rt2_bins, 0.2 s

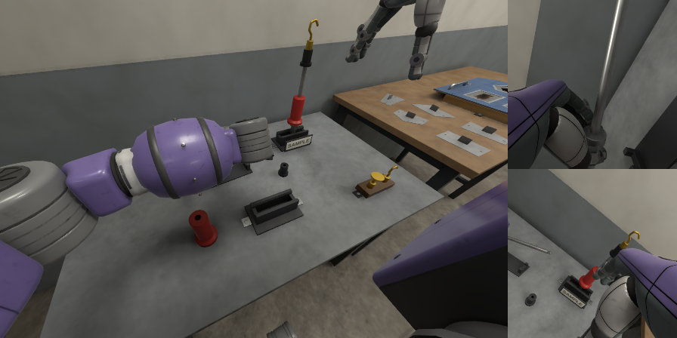R 384 -400 341, 0 0 -100, 100 0 0, 96, tips 15 -12 123, 21 106 124, 4 106 125, -13 107 122. L 562 -70 110, 28 54 -80, -96 9 -27, 15, tips 16 -27 124, 24 -59 125, 6 -54 124, -10 -40 59. Base. Camera 190 -39 425, 61 -33 -72, -48 -88 0

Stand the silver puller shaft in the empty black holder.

0 128 128 128 128 128 128 0 128 128 128 128 128 128 128 128 128 128 128 128 121 122 144 114 146 109 255 128 128 128 128 129 128 128 128 129 128 127 126 128 128 128
